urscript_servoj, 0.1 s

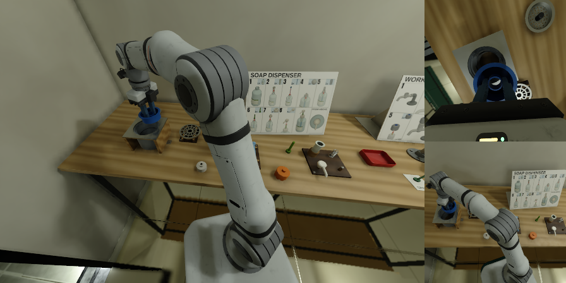R joints -31 22 79 2 74 154, 549 299 161, 5 7 -100, 83 -55 0, 30. Torso joints 343. Camera 2 135 524, 67 -13 -73, -20 -98 0
servoj([-0.5354, 0.3838, 1.3859, 0.0362, 1.2943, 2.6828])
rq_move(186)
set_torso([0.343])

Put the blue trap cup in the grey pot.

servoj([-0.5915, 0.4005, 1.3917, 0.0342, 1.2699, 2.7249])
rq_move(209)
